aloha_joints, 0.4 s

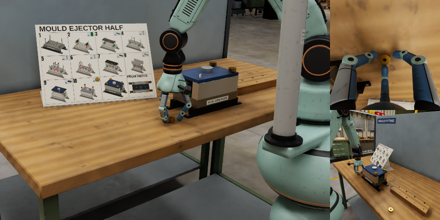R joints -30 28 122 -4 27 -17, 351 211 921, -1 0 -100, 63 78 0, 42, tips 0 -29 146, 26 15 146, -25 14 146. Torso joints 318. Base. Camera -540 973 1380, 72 -60 -35, -63 -78 4
[-0.530, 0.490, 2.127, -0.068, 0.466, -0.305, 0.30, 0.000, -0.029, 0.146, 0.026, 0.015, 0.146, -0.025, 0.014, 0.146, 0.318, 0.000, 0.000, 0.000]

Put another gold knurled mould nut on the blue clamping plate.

[-0.530, 0.504, 2.128, -0.071, 0.449, -0.303, 0.28, 0.000, -0.026, 0.146, 0.023, 0.013, 0.146, -0.023, 0.013, 0.146, 0.318, 0.000, 0.000, 0.000]
